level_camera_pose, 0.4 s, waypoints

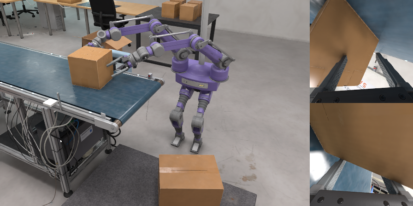R -500 709 1667, -52 54 -67, -33 -84 -42, 80. L -272 706 1509, -87 41 -26, 45 50 -74, 77. Camera 1694, 1 53 85, 100 -2 0
R375677667448554433467416458080 L432676627413541474545550426077

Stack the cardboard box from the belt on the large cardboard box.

R377671665448554433468416457080 L430670630412541475545549425080
